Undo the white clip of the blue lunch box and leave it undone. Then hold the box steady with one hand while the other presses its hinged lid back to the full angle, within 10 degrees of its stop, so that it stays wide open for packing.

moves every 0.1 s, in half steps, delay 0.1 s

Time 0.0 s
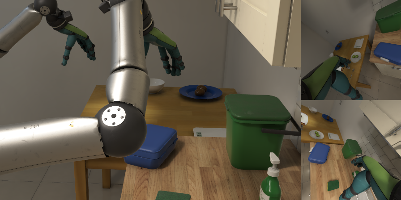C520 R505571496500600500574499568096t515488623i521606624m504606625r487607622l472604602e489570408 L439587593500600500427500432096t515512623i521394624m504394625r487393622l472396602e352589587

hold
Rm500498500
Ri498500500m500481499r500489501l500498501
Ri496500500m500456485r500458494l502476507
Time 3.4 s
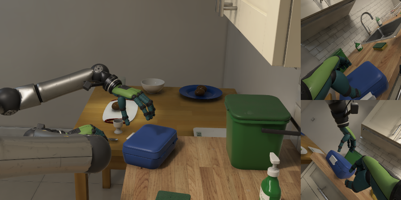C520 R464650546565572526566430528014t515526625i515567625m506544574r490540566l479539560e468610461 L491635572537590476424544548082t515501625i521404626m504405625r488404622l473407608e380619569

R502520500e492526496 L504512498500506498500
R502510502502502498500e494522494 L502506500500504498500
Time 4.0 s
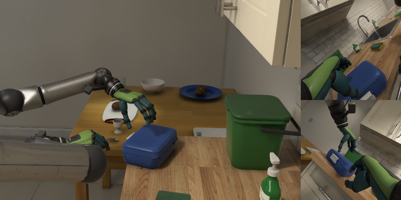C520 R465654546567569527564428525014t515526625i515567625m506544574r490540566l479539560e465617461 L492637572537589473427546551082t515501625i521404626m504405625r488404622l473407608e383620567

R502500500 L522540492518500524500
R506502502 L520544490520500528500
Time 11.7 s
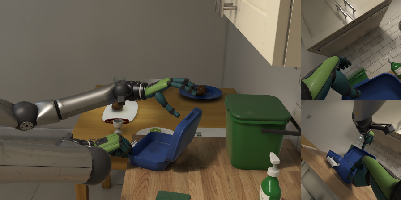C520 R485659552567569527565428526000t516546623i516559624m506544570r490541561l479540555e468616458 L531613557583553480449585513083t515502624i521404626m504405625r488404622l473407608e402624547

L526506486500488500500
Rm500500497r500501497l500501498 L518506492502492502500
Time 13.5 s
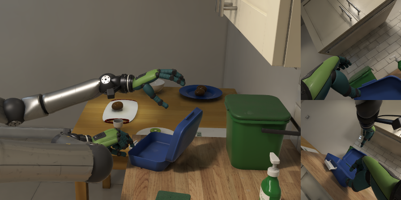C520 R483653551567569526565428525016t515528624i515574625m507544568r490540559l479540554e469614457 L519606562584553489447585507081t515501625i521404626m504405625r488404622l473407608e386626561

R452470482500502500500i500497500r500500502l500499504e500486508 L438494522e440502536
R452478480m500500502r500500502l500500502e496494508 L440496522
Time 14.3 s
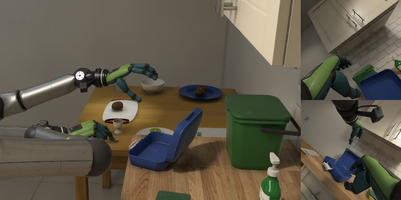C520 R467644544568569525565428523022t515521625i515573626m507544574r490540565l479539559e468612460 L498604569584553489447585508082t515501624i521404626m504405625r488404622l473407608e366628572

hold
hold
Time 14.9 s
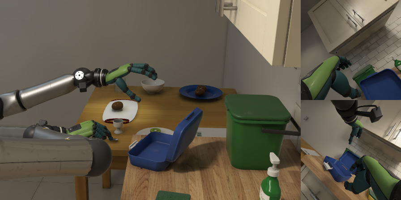C520 R466644544568569525565428523022t515521625i515573626m507544574r490540565l479539559e468612460 L497604570584553489447585508082t515501624i521404626m504405625r488404622l473407608e366628572

hold
hold
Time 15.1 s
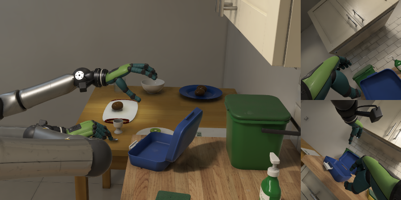C520 R466644544568569525565428523022t515521625i515573626m507544574r490540565l479539559e468612460 L497604570584553489447585508082t515501624i521404626m504405625r488404622l473407608e366628572

hold
hold
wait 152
done
